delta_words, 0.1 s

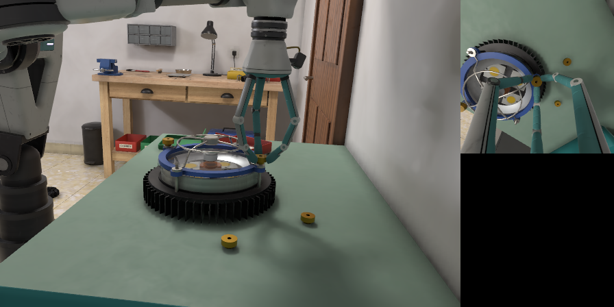R 64 193 648, 0 100 0, 15 0 -99, 18, tips 0 -17 199, 14 7 199, -13 6 199. Base. Camera 294, 1 28 96, 100 -4 0

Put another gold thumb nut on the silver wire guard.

R left 1 down 1 away 1 tipaway 1 cw 36 close 15t500515495i483488493m516486493 B500500500
